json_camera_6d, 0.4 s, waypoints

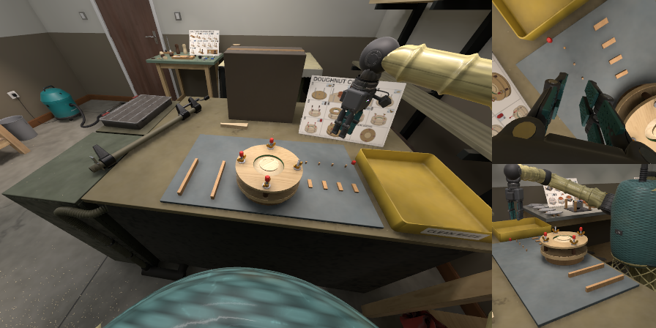R 363 -129 611, -1 72 69, -82 39 -42, 33. Camera 516, 0 -73 -69
{"arm": {"position": [0.363, -0.129, 0.611], "rotation": [0.571, 0.571, -0.589, -0.821, 0.390, -0.417], "gripper": 0.033}}

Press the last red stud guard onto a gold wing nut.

{"arm": {"position": [0.454, -0.073, 0.672], "rotation": [0.865, 0.349, -0.361, -0.502, 0.600, -0.623], "gripper": 0.036}}
